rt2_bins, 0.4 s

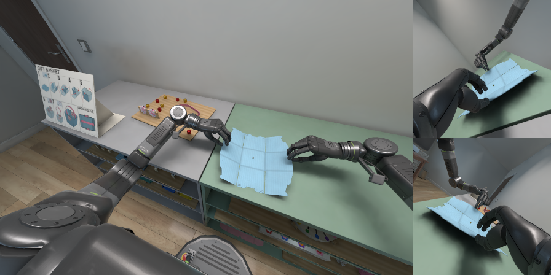R 501 -157 63, -4 60 -80, -6 79 60, 14, tips 15 32 124, 24 61 125, 6 61 125, -10 40 66, -22 39 59. L 479 114 63, 5 -60 -80, -7 80 -60, 15, tips 14 -31 125, 24 -61 125, 6 -61 125, -10 -41 66, -22 -39 59. Base. Head 22 44. Camera 94 30 509, 63 27 -73, 37 -93 -2

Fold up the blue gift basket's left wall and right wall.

0 129 116 113 125 128 128 203 128 124 128 128 131 128 128 131 128 128 128 128 128 128 128 127 140 113 130 128 127 204 128 132 127 128 125 128 128 125 128 128 128 128 128 128 128 128 128 128 128 128
